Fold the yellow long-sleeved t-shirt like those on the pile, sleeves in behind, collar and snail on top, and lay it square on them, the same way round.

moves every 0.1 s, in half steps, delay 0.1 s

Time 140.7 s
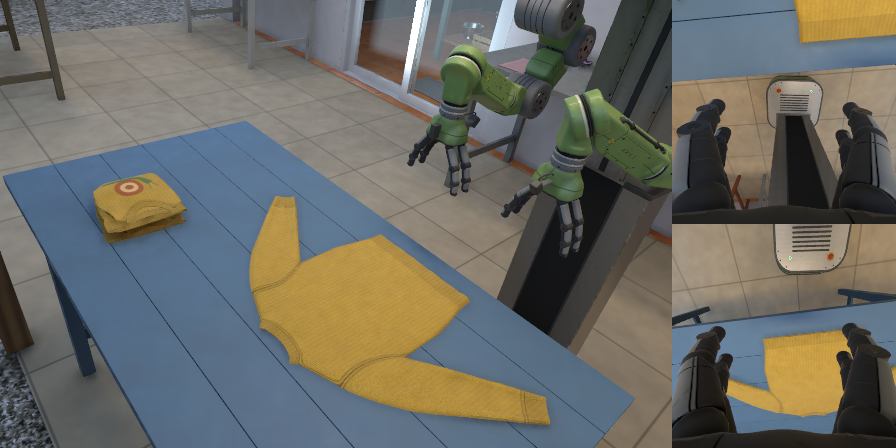C535 R573644511500600500556500417126t518426647i518574647m482574647r482426647e629608557 L619644463500600500443500582126t518574647i518426647m482426647r482574647e690608474

hold
B503498501
B511491504
R498500501 L498500501 B523483508
B534475512
B542469514
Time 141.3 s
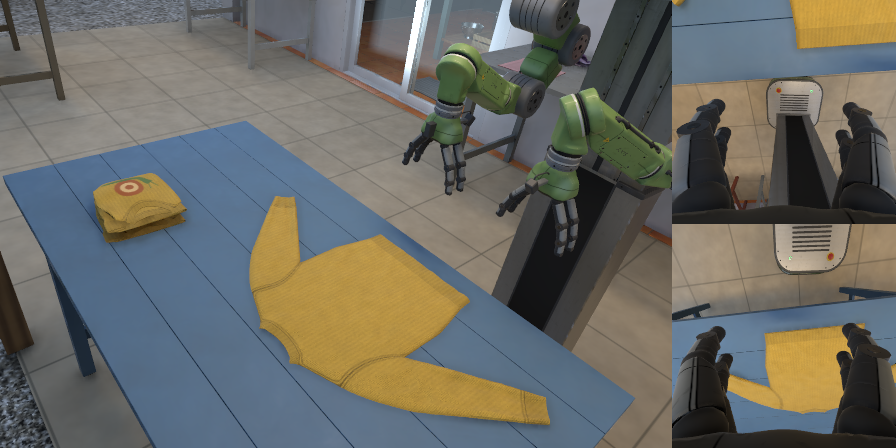C535 R565643510499600500558500419126t518426647i518574647m482574647r482426647e617608556 L612644462499600500442500581126t518574647i518426647m482426647r482574647e681608475

B548465516
B551463517
B550464517
B545467516
B539472513
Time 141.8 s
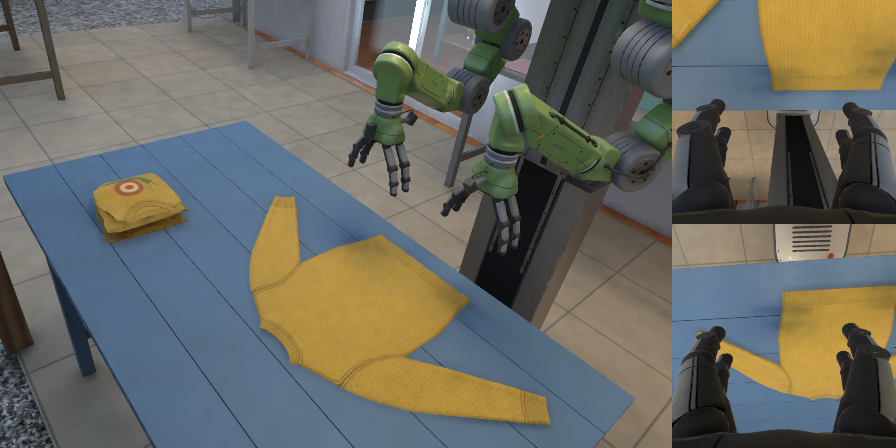C535 R531644504500600500563500422126t518426647i518574647m482574647r482426647e584608554 L581644459501600500437500578126t518574647i518426647m482426647r482574647e652608476

B530478510
B519486507
B508494503
hold
L511498500
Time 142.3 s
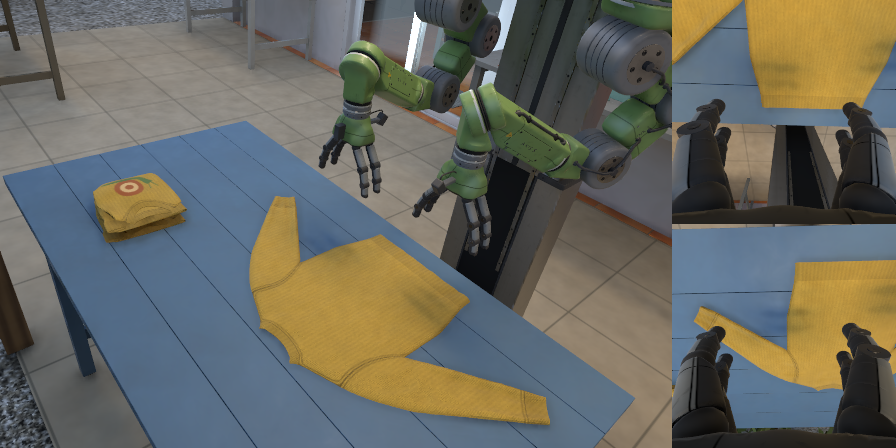C535 R521644501500600500565500424126t518426647i518574647m482574647r482426647e572608553 L572644458501600500435500576126t518574647i518426647m482426647r482574647e642608476

hold
hold
hold
hold
hold
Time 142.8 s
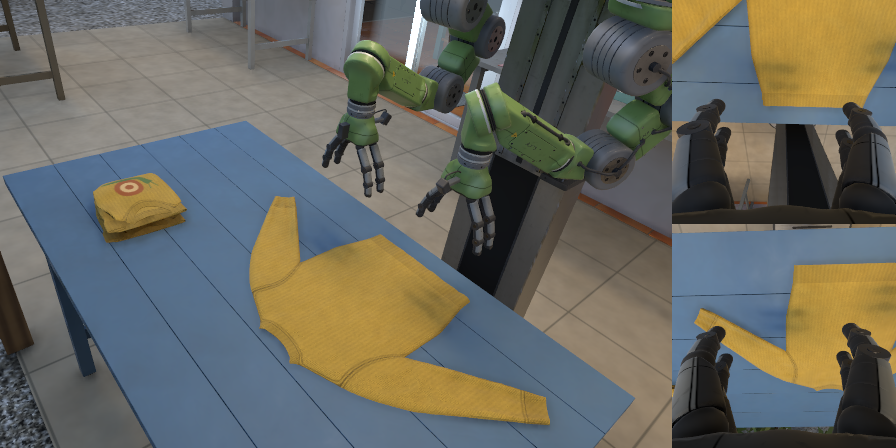C535 R521644501500600500565500424126t518426647i518574647m482574647r482426647e572608552 L572644458500600500435500576126t518574647i518426647m482426647r482574647e642608476

hold
hold
hold
R496508500500502500500t500505500i500495500m500495500r500505500 L501506491500498500500t500494500i500506500m500506500r500494500
R486516497500506500500t500511500i500489500m500489500r500511500 L497514480500496500500t500489500i500511500m500511500r500489500
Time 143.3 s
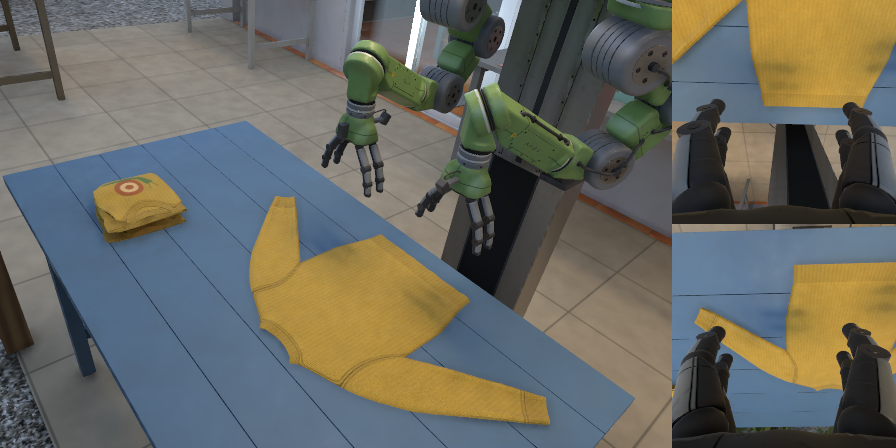C535 R521644501500600500564500423126t518427647i518573647m482573647r482427647e572608552 L573644457500600500435500576126t518573647i518427647m482427647r482573647e642608476

R482522496500508500500t500512500i500489500m500489500r500511500 L496520472500494500500t500488500i500512500m500512500r500488500
R480524497500508500500t500510499i500489499m500489499r500511499 L497522469500492500500t500491500i500511500m500511500r500489500
R478528499500508500500t500507500i500489500m500489500r500511500 L498524467500492500500t500493500i500511500m500511500r500489500
R477528500500510500500t500505500i500489500m500489500r500511500 L501526463498490501500t500495500i500511500m500511500r500489500
R475530501500510500500t500505500i500488500m500488500r500512500e490512491 L503528461498490501500t500495500i500511500m500511500r500489500
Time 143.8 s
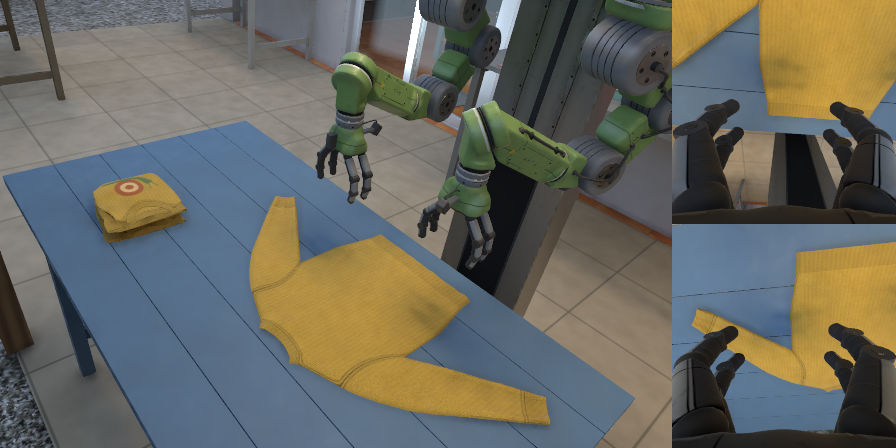C535 R515651500500600500558500419096t518442647i518555647m482555647r482445647e569614549 L572651449500600500430500571096t518557647i518446647m482446647r482555647e639613476

R473532501500512500500t500506500i500489500m500489500r500511500e491508493 L503528456498490501500t500494500i500511500m500511500r500489500e494512500
R471532502499512503500t500507500i500489500m500489500r500511500 L504528454500490500500t500493500i500511500m500511500r500489500
R470532505499512503500t500508500i500488500m500488500r500512500 L506530453500488500500t500492500i500511500m500511500r500489500
R469534509501512502500t500509500i500488500m500488500r500512500e489514493 L510530452498488501500t500491500i500512500m500512500r500488500
R470534511500514500500t500509500i500488500m500488500r500512500 L512530451498486501500t500491500i500512500m500512500r500488500
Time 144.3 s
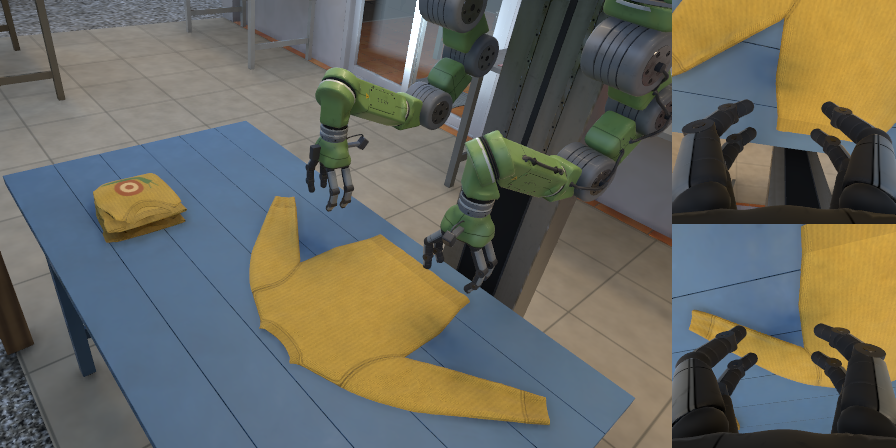C535 R507660501500600500549500413069t518453647i518538647m482538647r482462647e566617547 L573659436500600501423500564070t518547647i518461647m482461647r482539647e636617476

R471530515498514501500t500509500i500488500m500488500r500512500 L515528450498486501500t500491500i500512500m500512500r500488500
R473526519499514503500t500510500i500489500m500489500r500511500 L517528449498486501500t500491500i500512500m500512500r500488500
R476526522501516502500t500512500i500494500m500494500r500506500 L522526449498486501500t500488500i500506500m500506500r500494500
R479524525500516500500t500512500i500495500m500495500r500505500 L524524451498486501500t500488500i500505500m500505500r500495500
R481520528500514500500i500499500m500499500r500501500 L529522451498486501500t500488500
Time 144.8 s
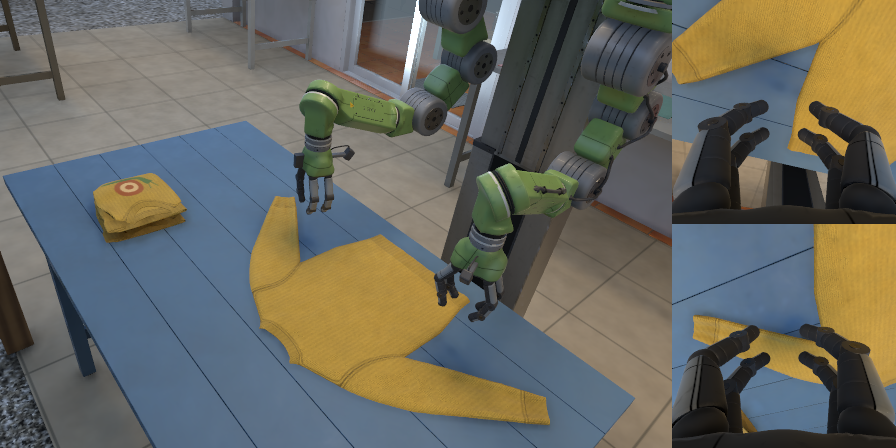C535 R500668505500600500536500407040t518469647i518525647m482525647r482475647e564621546 L578667422500600500415500553040t518531647i518475647m482475647r482525647e633621474

R480518533501514502500t500507498i500486496m500486496r500514496 L533522451498486501500t500493498i500513496m500513496r500487496
R478514538501516502500t500502500i500499500m500499500r500501500 L536518453500486500500t500498500i500501500m500501500r500499500
R477512542500514500500t500505499i500494498m500494498r500506498 L540514453500486500500t500498500
R476510545500514500500t500502501i500506502m500506502r500494502 L542512452498484501500
R476510545501514502500i500504501m500504501r500496501 L544512452497484499500
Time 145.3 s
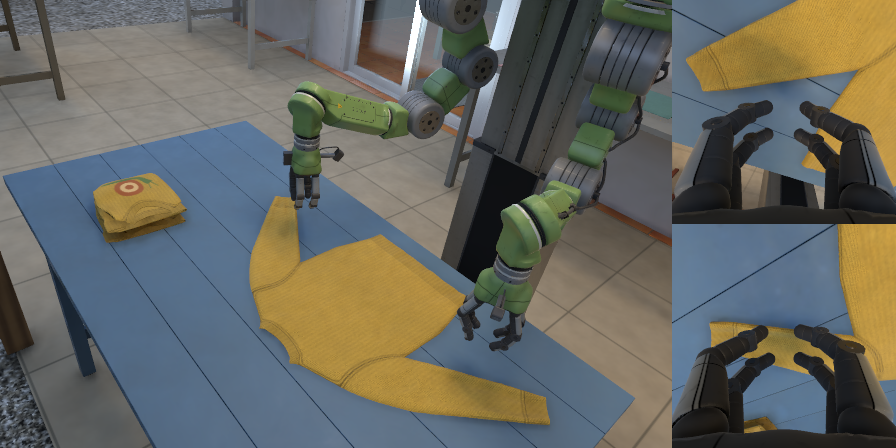C535 R493672515500600500523500403026t518477646i518519645m482519645r482481645e563623546 L588671409499600500409499541030t518524647i518478647m482478647r482522647e631623472

R476510545501514502500 L545512456499486498500i500499500m500499500r500501500
R478510544501514502500 L546510457499486498500
R479510542500512500500 L545510460498486501500
R481512541502512499500 L542510463498486501500
R482512539502512499500 L541512466499488498500
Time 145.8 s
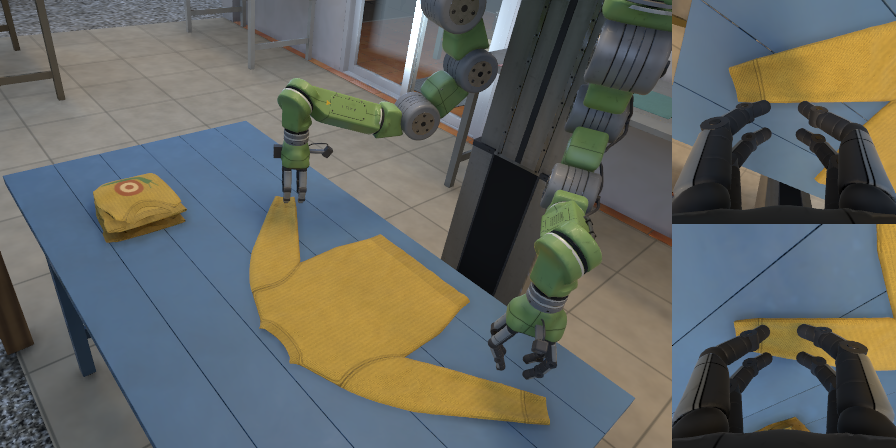C535 R487675527500600500511500401030t518477647i518523647m482523647r482477647e560624547 L600675398499600500404499528030t518523647i518477647m482477647r482523647e630624468

R483512534501512502500 L538514469499488498500
R488514530501510502500 L535516472500490500500
R491516527500506500500 L532516476498492501500
R494516525500504500500 L530518483497492499500
R496516523501506502500 L527518486497494499500
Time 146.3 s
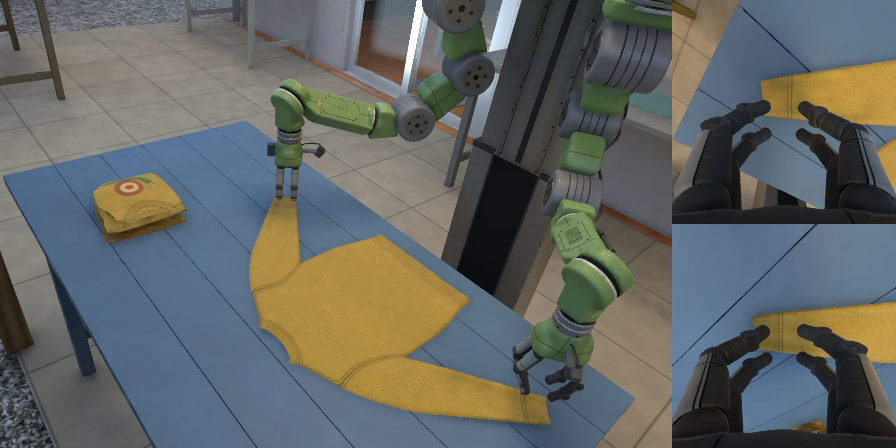C535 R483680534501600500504500400030t518477647i518523647m482523647r482477647e559626547 L608679391500600500402500520030t518523647i518477647m482477647r482523647e630625464

R496514518 L524516489500494500500
R497512516500504500500 L520514491
R500508511 L511508496
R501502504
hold
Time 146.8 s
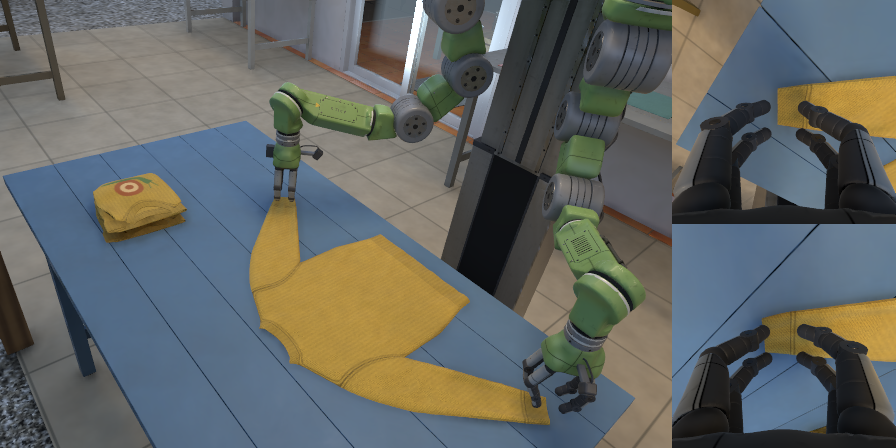C535 R482682537500600500500500400030t518477647i518523647m482523647r482477647e558627548 L612682389500600500401500517030t518523647i518477647m482477647r482523647e630626463

hold
hold
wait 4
R501506502 L503506501
R501512502 L502514499
R499518503 L500520500
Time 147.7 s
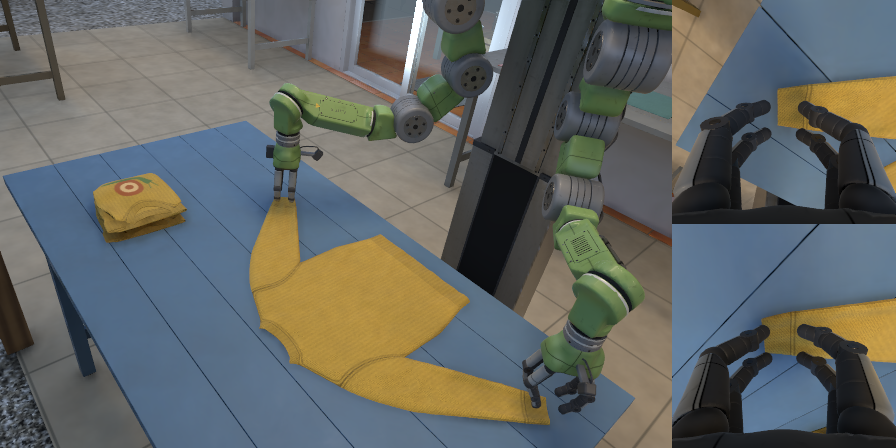C535 R482684537500600500500500400030t518477647i518523647m482523647r482477647e558627548 L612684389500600500401500517030t518523647i518477647m482477647r482523647e630626463

R498520501 L500520500
R498520501 L501518502
R498516501 L503516501
R501510502 L503510503
hold
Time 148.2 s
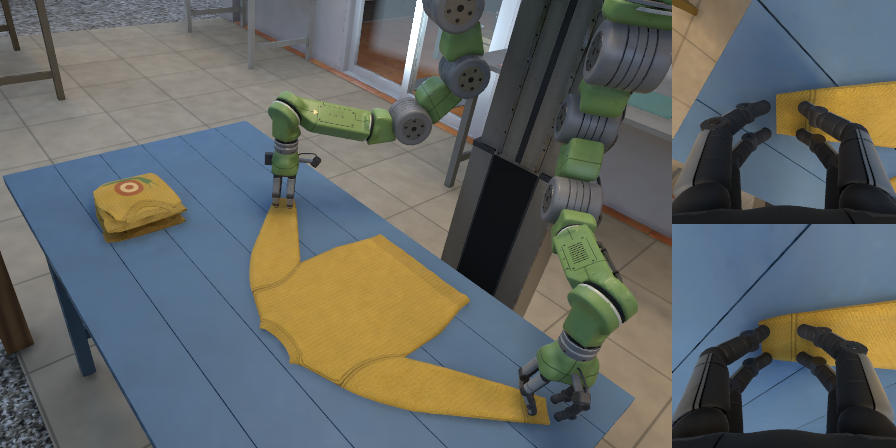C535 R482688537500600500501500400030t518477647i518523647m482523647r482477647e558628547 L612689389500600500401500517030t518523647i518477647m482477647r482523647e630628464

hold
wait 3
L500502500
R503502501 L500504500
L501506502
L503506501
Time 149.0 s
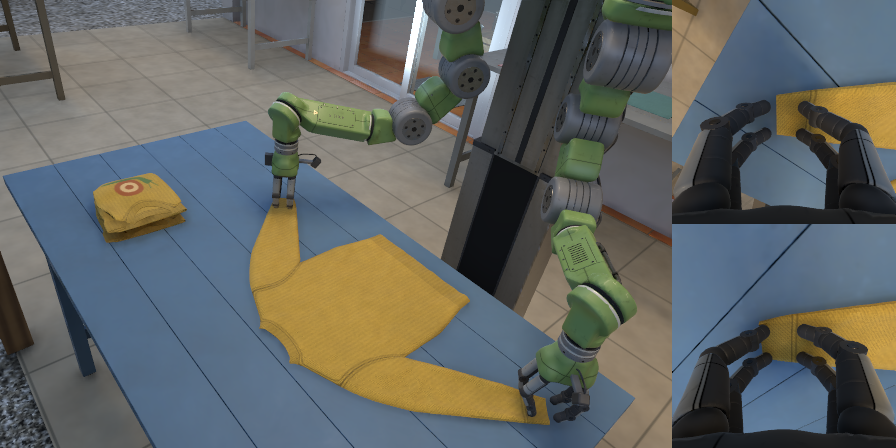C535 R482689537500600500501500400030t518477647i518523647m482523647r482477647e558628547 L612689389500600500401500517030t518523647i518477647m482477647r482523647e630628464

R500500500 L503506501
R500502500 L501506502
L501506502
R503500501 Lt500501500
R503500501
